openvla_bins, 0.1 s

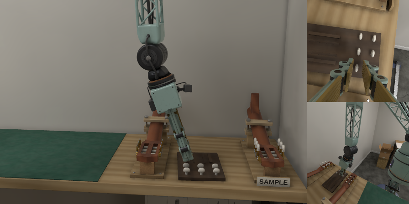R 109 166 1371, 33 93 18, -5 20 -98, 24. Camera 513, 1 -98 -20

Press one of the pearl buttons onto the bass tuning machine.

128 129 128 128 128 128 34
